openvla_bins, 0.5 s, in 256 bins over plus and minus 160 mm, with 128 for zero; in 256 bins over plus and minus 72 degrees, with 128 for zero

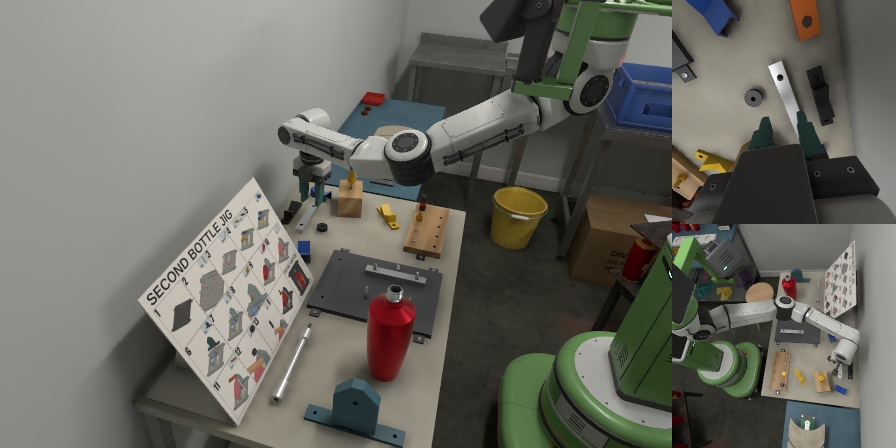R -69 -72 1365, -4 82 57, -89 -29 36, 36. Base. Camera 797, 4 -82 -57

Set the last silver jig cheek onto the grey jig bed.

118 145 145 129 115 119 99 128 128 128
